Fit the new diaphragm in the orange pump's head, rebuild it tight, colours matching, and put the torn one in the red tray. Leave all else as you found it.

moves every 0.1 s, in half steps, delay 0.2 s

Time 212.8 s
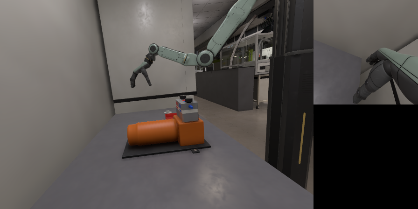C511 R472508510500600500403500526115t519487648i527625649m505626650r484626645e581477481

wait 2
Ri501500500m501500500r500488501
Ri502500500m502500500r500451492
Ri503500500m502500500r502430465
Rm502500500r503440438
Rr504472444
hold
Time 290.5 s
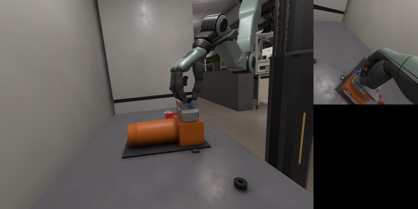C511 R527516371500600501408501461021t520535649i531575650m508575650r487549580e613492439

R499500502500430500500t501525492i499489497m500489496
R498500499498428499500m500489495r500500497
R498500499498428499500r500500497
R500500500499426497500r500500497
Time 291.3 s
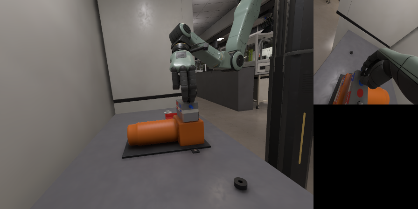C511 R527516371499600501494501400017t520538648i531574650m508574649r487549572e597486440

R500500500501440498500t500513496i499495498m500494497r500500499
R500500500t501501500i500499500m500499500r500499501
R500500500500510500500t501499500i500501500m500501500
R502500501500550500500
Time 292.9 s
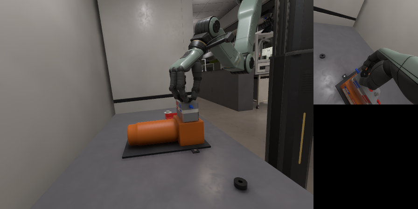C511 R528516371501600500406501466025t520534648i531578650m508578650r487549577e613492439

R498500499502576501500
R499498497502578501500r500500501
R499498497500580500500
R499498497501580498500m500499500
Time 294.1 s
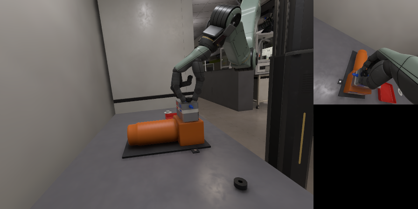C511 R528516371501600501400501508018t521537648i530575650m508574650r487549577e612490432

R499498502497428501500t500523492i498488496m500488495r500500497
R499498502498430499500r500500497
R499498502498430499500r500501497
R499498502498430499500
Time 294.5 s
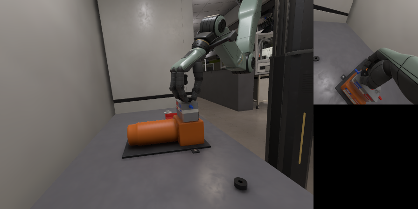C511 R528516371500600501411501454017t521538648i530575649m508574649r487549573e613492440

R499498502498430499500r500501497
R499498502498430499500
R497498501498428499500r500501497
R497500501500426500500
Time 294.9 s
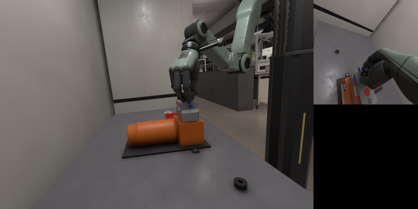C511 R528516371500600501447501415017t521538648i530574649m508574649r487550570e607491442

R500500500500424500500
R498498499499422497500t500523492r500501499
R497496501499420497500
R499494502501428498500
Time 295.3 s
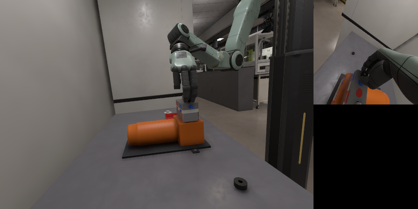C511 R527516371499600500502500400017t520538648i530574649m508574649r487551568e595485439

R499492502501458498500
hold
hold
R500498500500500500500
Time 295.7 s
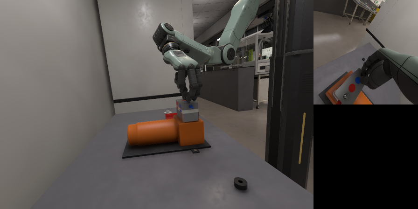C511 R527516371499600500535501406017t520538648i530574649m508574649r487551567e586479435

hold
hold
R500486500
R500468500
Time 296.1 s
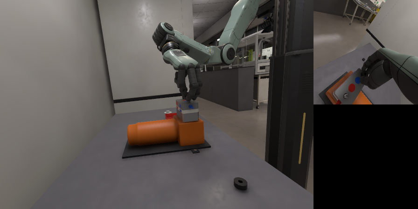C511 R527515371499600500535501407017t520538648i530574649m508574649r487551567e586479435

R498452496500506500500
R494450491500516500500
R488472481500536500500
R482504468500554500500
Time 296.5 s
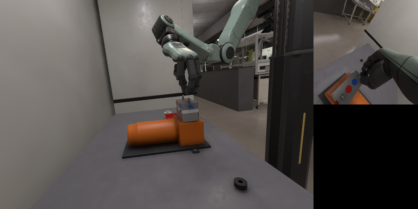C511 R526506370499600500530501405017t520538648i530574649m508574650r487551567e585478434

R479530461500564500500
R476544459500570500500
R474550458499572502500
R474550458499572502500
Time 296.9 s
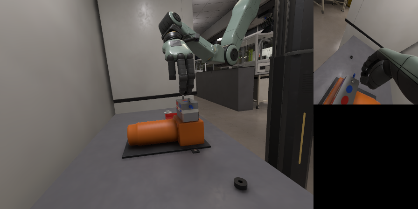C511 R522511363500600501484501401017t520538648i530574649m508574650r487551567e591482434

R478550460499570502500
R477546462498566503500
R478544463500562504500
R480544464501560503500
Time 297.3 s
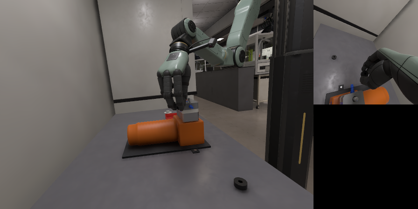C511 R516521354501600500436501423017t520538648i530574649m508574650r487551567e598484430

R481544467501558503500
R482548468501554503500
R481556469501552503500
R485560474501544503500
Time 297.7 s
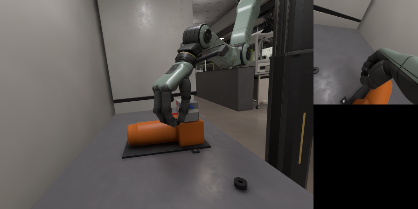C511 R512531346501600500410501457017t520538648i530574649m508574650r487551567e598481422

R490562482501530503500
R494564487499522502500
R495566492500518500500
R498568496502510501500
